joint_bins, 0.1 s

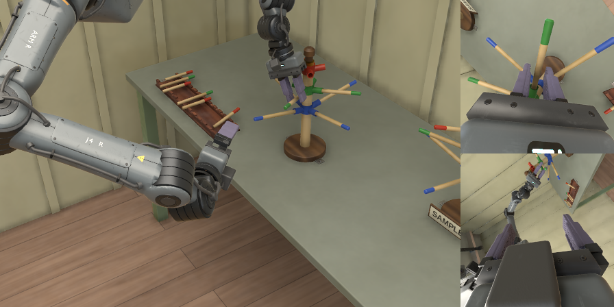R joints -35 73 7 105 -46 57 126, 309 -307 410, 11 98 -18, -33 -13 -93, 94. L joints 80 46 -127 109 -26 -30 -149, 432 200 230, 33 -18 -93, -89 26 -37, 27. Torso joints 617. Base. Camera 494 -1317 1156, -13 79 -59, 99 14 -3

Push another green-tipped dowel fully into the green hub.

128 128 128 128 128 128 128 255 131 131 128 133 125 127 129 72 128 128 128 128
